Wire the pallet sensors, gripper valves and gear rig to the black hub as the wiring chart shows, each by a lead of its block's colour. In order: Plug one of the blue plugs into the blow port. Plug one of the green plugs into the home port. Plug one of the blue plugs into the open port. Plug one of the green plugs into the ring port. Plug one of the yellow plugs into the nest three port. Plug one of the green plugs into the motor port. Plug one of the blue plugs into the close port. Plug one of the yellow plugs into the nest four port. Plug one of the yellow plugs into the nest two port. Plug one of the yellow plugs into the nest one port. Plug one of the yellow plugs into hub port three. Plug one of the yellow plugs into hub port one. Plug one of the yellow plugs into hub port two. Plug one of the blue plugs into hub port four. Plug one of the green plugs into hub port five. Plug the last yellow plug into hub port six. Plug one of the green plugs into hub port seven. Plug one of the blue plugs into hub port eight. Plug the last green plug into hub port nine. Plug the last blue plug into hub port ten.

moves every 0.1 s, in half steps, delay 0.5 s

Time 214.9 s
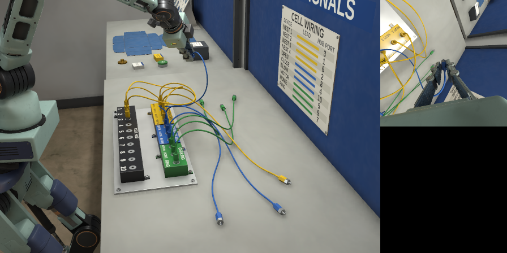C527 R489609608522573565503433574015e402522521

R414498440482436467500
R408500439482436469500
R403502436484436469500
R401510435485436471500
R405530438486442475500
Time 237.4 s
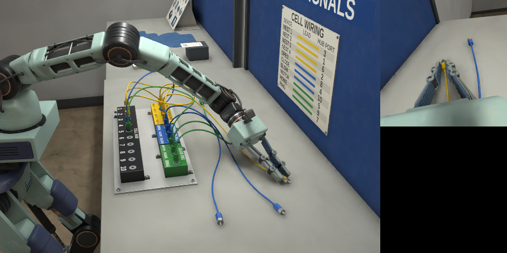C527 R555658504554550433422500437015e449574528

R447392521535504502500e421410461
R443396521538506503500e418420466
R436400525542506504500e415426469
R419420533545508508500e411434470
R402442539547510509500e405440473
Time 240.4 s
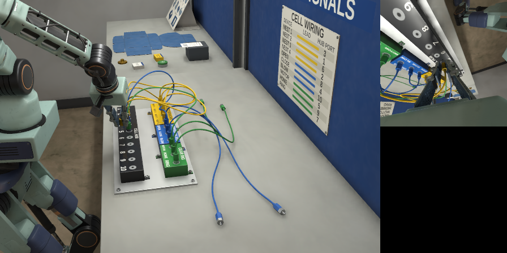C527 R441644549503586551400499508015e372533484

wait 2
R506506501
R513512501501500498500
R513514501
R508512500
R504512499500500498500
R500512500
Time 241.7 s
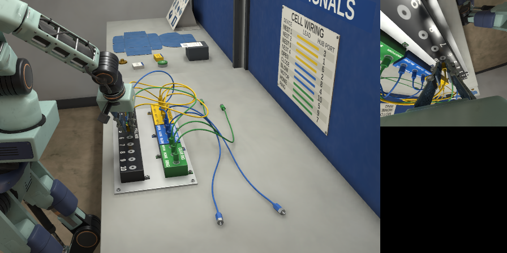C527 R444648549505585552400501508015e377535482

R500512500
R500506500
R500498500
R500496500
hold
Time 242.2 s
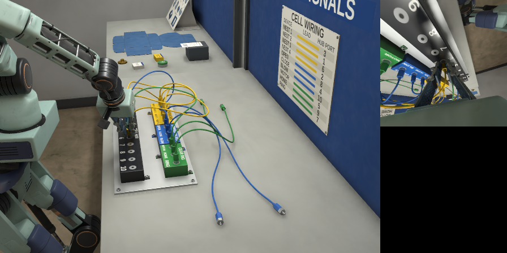C527 R444651549506585553400501508016e379537481

hold
R500496500500500500511
hold
hold
hold
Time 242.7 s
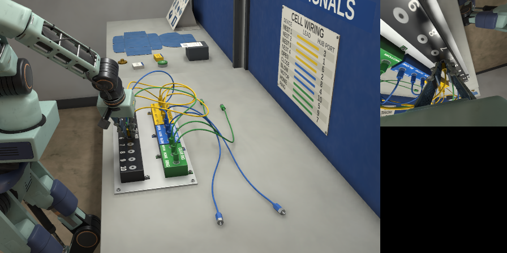C527 R444651549505586551400501508015e379536482

R501490494
R498474484
R497454470
R494434458
R494418450502502501500
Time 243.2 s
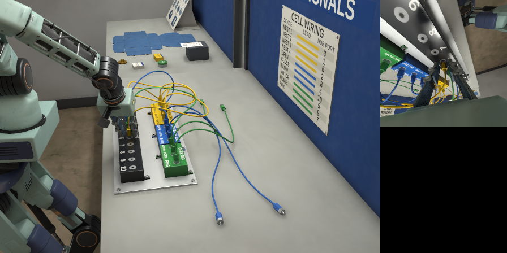C527 R444651549505586551400501508027e379536482

R495406442503506505500
R499400443505514511513
R507396451507526521500
R527410483511538530500
R557444534513544536500
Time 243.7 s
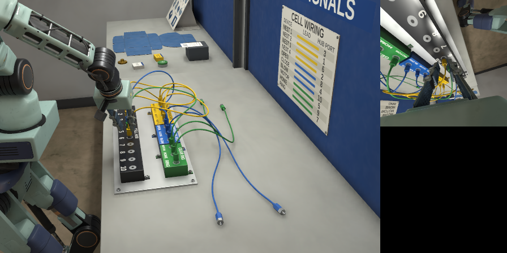C527 R443639542506586551400502509027e365532484

R578474570514548542500
R580498586514552544500
R572510586512552544500
R569512583511552547500
R568514581511552549500
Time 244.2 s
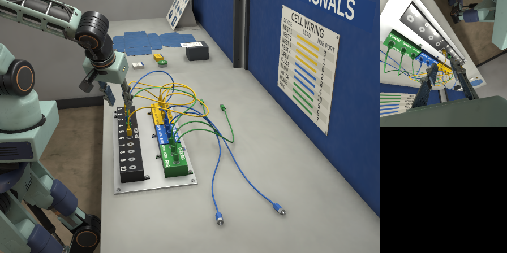C527 R447613532504583555406484531040e363526492

R565514577511552547500
R565512577509552547500
R563512576508550550500
R562514574508548552500
R562514572508546552500
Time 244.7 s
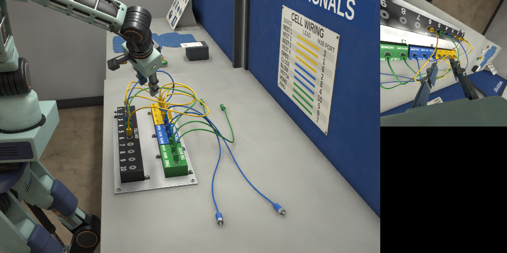C527 R467613555497577564445445563040e390528497

R562514574506546552500
R563512576506546554500
R563514578505544554500
R568516579505542556500
R568520581505542556500e572560545
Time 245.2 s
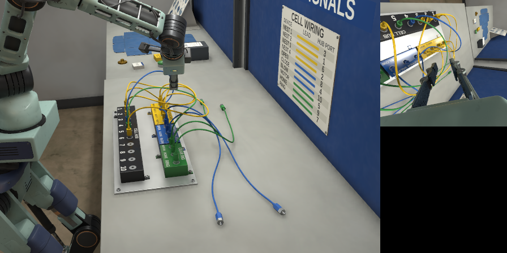C527 R486617577492568573514428568040e412535504

R571530584504542559500
R570548580504540559500
R563570576503536555500
R554586563501532549500
R545594553502528543500
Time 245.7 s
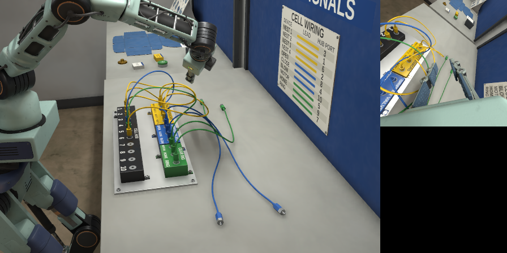C527 R501620596489561579566445552040e432548516

R535590537501520533500
R524576525501512520500
R514554515500508508500
R506526507
R502508501
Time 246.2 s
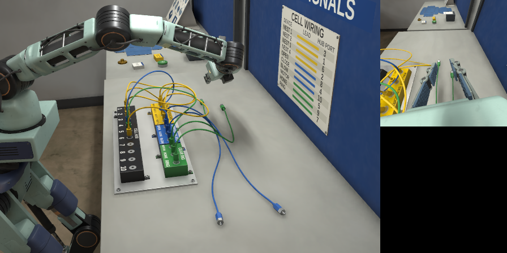C527 R517636615485553584596487525040e449573533

hold
hold
hold
hold
hold
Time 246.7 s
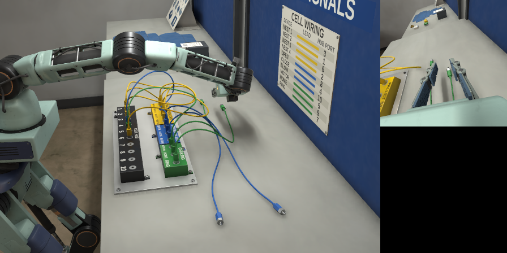C527 R522650621485550585598500518040e453585538

R503522503500508500490
R505542505500516500500
R505552503500518500500
R502550501500516500500
R500540500500510500500
R500526500
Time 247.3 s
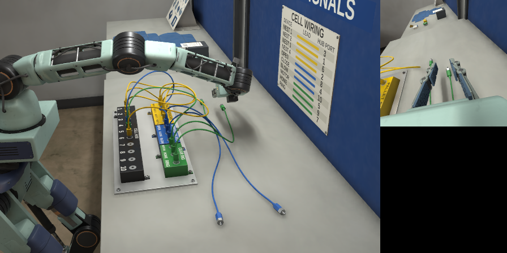C527 R522652621487550585599500515038e453585537

R502514500
hold
R500504500
R500504500500500500490
R500504500500500500490
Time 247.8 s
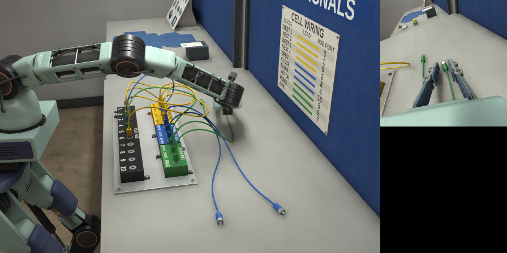C527 R523663621496550587600500504030e453586533

R500506500498500500473
hold
hold
hold
hold
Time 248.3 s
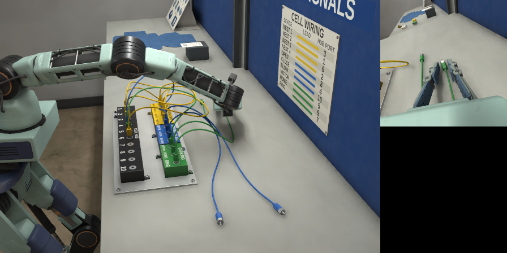C527 R523663621497550587600500504019e453587533

hold
R500482498
R497456497
R494422493499498496500
R489404488497494488500
R484388483496486476500
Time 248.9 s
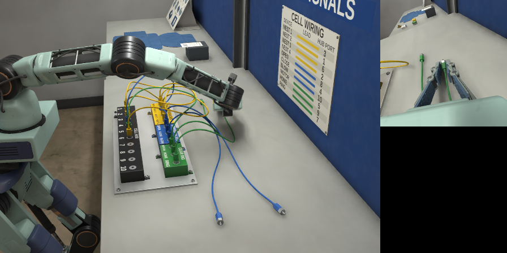C527 R523663621497550587600500504015e453587533

R481380480493478463500e462412476
R476376475491472453500
R470382470490468447500
R457396459489464443500
R444410443486460442500
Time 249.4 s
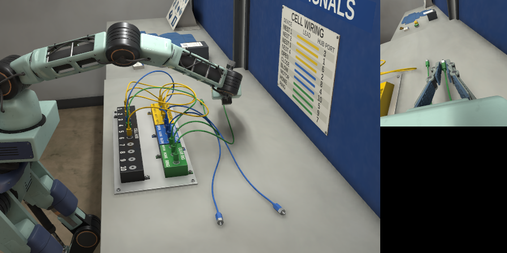C527 R521646619498552586600493506015e448570530

R433438432486458442500
R427466427484456442500
R424486423485456444500
R423496424483454446500
R423500424481452447500
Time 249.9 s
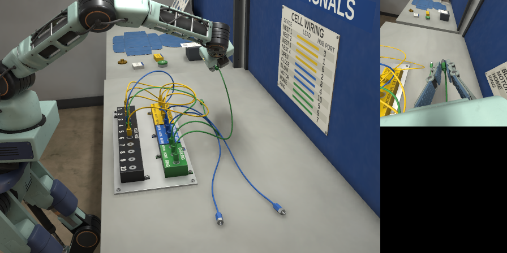C527 R512616610502560580580451535015e431544522

R424502423482450449500e417464470
R424500423482450451500e416468475
R424500421480448449500e409468487
R422500422480448451500e405468498
R422500422479448456500e407468516
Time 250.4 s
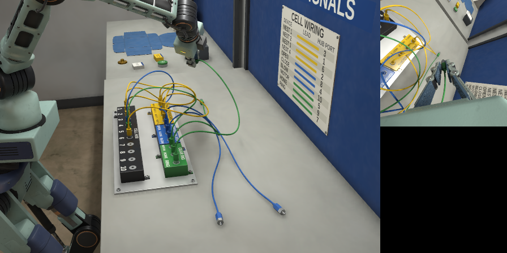C527 R492609590507569572524429566015e407528512

R429500426481452461500e416472526
R435500435482458467500e425482524
R436500439485460471500e425498489
R431500432485460471500e416518440
R424502421482456469500e402532424
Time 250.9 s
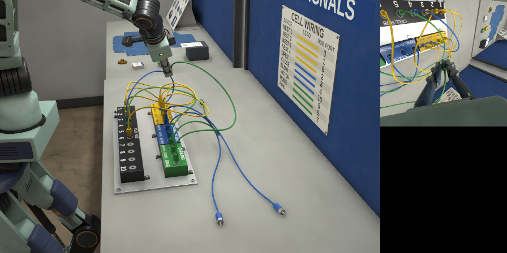C527 R471609569512577562460447574015e381519511

R422518420483456469500e402538433
R423544426483460471500e411542445
R443576450487470480500e453532456
R468606477491480488500e504522464
R495612495e546512469
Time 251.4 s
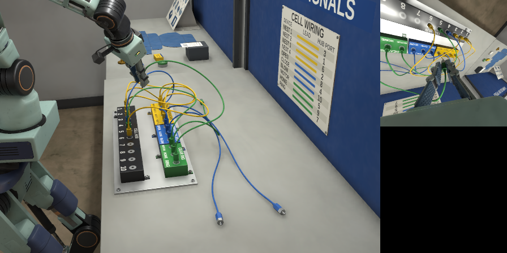C527 R453610551515583554421477557015e358520505

R508602500498498499500e564512466
R519574502
R526548504
R521524503
R511508502
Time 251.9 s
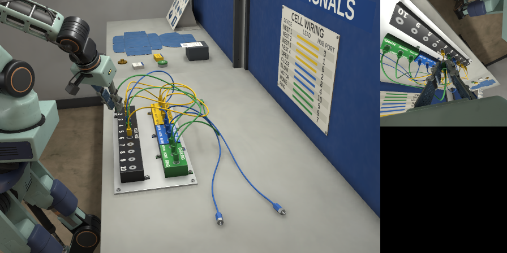C527 R438629538517586549406499534015e351528492

hold
hold
R500500500
hold
hold
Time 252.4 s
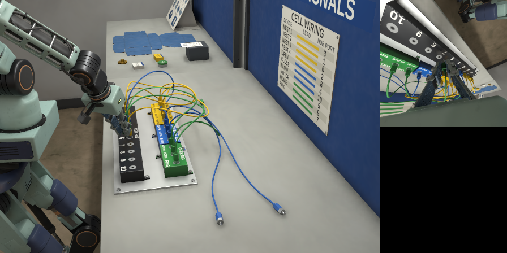C527 R443644538517586548406500534015e363530487

R506506501
R513512501500500498500
R512514499
R508512498
R504510499
R502510500
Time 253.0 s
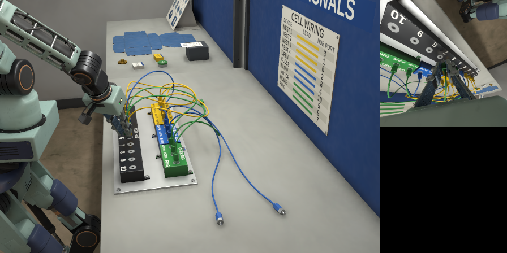C527 R443644538517586548406500534015e364530487

R500514500
R500520500
R500522500
R500524500
R500522502
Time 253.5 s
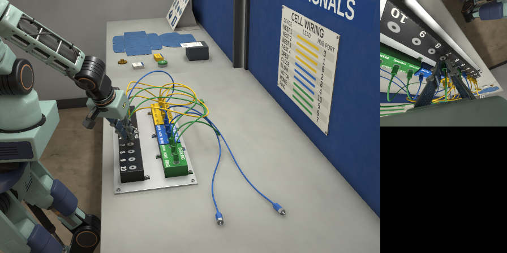C527 R445648538518586548406501534015e368532485

R500512500496500501500
R500504500
R500498500
R500496500
hold
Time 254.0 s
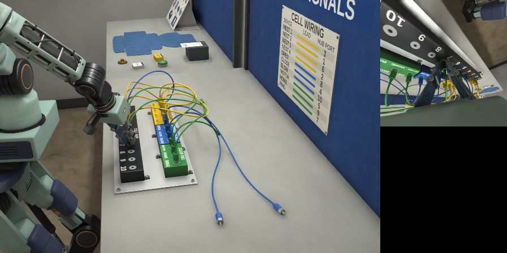C527 R445651538518585549406501534015e370534482

hold
R500496498500500500511
hold
hold
R500500500502500500500
